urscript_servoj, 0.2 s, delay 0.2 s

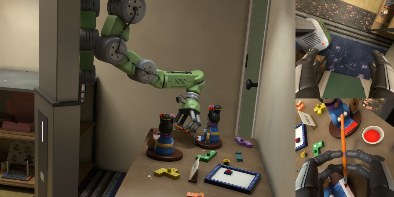R joints -5 -22 71 38 96 150 18, 368 -266 864, -44 -38 -82, -26 92 -29, 4, tips 18 -11 129, 18 9 129, -18 10 129, -18 -11 129. L joints 73 -21 22 107 54 -139 -134, 173 458 860, 0 0 -100, 42 91 0, 126, tips 18 74 147, 18 -74 147, -18 -74 147, -18 74 147. Torso joints 786. Base. Camera -588 -1533 1385, 50 83 -23, 86 -50 6
servoj([-0.0916, -0.3859, 1.2312, 0.6548, 1.6696, 2.6248, 0.3187]) # right
rq_move(246) # right
set_thumb([0.018, -0.011, 0.129]) # right
set_index([0.018, 0.009, 0.129]) # right
set_middle([-0.018, 0.010, 0.129]) # right
set_ring([-0.018, -0.011, 0.129]) # right
servoj([1.2746, -0.3632, 0.3898, 1.8607, 0.9405, -2.4267, -2.3452]) # left
rq_move(0) # left
set_thumb([0.018, 0.074, 0.147]) # left
set_index([0.018, -0.074, 0.147]) # left
set_middle([-0.018, -0.074, 0.147]) # left
set_ring([-0.018, 0.074, 0.147]) # left
set_torso([0.786])
set_base([0.000, 0.000, 0.0000])

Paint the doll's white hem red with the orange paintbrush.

servoj([-0.0510, -0.4232, 1.2442, 0.6812, 1.6675, 2.5972, 0.2992]) # right
rq_move(255) # right
set_thumb([0.018, -0.004, 0.125]) # right
set_index([0.018, -0.004, 0.120]) # right
set_middle([-0.018, -0.006, 0.118]) # right
set_ring([-0.018, 0.006, 0.119]) # right
servoj([1.2722, -0.3599, 0.3889, 1.8612, 0.9427, -2.4305, -2.3401]) # left
